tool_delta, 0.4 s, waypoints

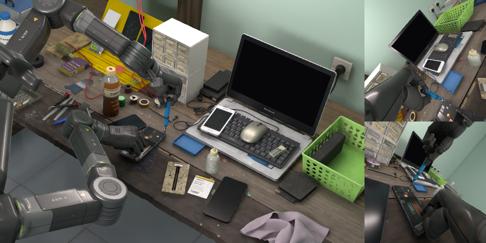R -51 1246 1375, 40 91 13, 90 -42 12, 0, tips 21 44 80, 17 48 125, 6 44 75, -10 40 66, -22 39 60. L 38 1127 1467, 1 100 5, -88 4 -48, 3, tips 15 -34 123, 16 -58 125, 7 -45 62, -10 -43 56, -22 -42 51. Camera 1264, 4 63 77, 100 -7 0

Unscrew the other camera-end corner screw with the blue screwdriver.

R500501501500500500501t500500500i500499500m500500500r500500500l500500500 L495500502496495398497t501486496i502513495m500501501r500500500l501501501
